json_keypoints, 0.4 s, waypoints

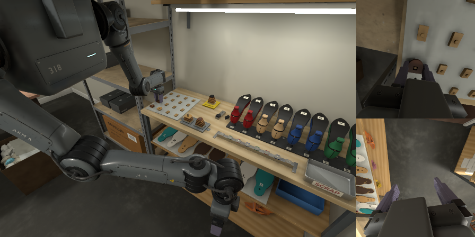R 584 -90 115, 0 0 -100, 0 -100 0, 94. L -17 655 29, 0 0 -100, 97 -24 0, 37. Base. Camera 577 -374 699, -32 75 -59, 93 36 -4
{"right": {"points": [583.8, -89.6, 235.3, 583.8, -32.7, 115.3, 583.8, -146.7, 115.3]}, "left": {"points": [-17.1, 655.6, 149.2, 11.1, 648.6, 29.3, -44.3, 662.0, 29.1]}, "base": [0.0, 0.0, 0.000]}

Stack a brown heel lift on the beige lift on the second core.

{"right": {"points": [583.9, -89.7, 235.4, 583.9, -32.8, 115.3, 583.9, -146.8, 115.4]}, "left": {"points": [-16.6, 655.2, 158.2, 6.6, 649.4, 38.3, -38.9, 660.4, 38.1]}, "base": [0.0, -0.1, 0.000]}
